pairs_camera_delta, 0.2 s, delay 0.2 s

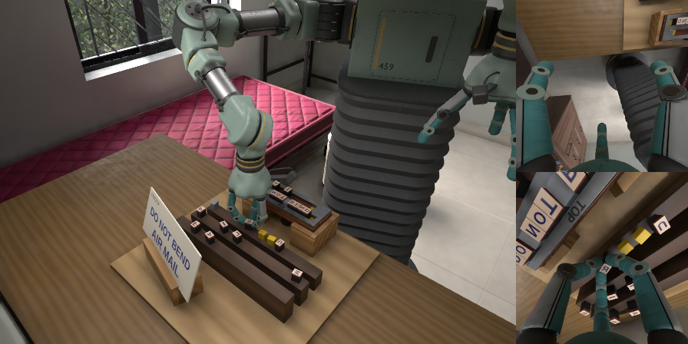R -17 108 847, 0 81 58, -43 52 -73, 11, tips 0 -8 147, 14 6 148, -16 7 149. L 366 -46 612, 0 81 58, -95 -18 24, 142, tips 0 82 147, 71 -41 147, -71 -41 147. Base. Camera 659, 0 -82 -58

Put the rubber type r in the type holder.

R: position x=+25 y=-44 z=-15 rotation rx=-2.6 ry=+23.2 rz=+13.7 grip=-11 thumb thumb_x=+0 thumb_y=+0 thumb_z=+0 index index_x=-8 index_y=-1 index_z=-2 middle middle_x=+7 middle_y=-1 middle_z=-3 | L: position x=+0 y=+0 z=+0
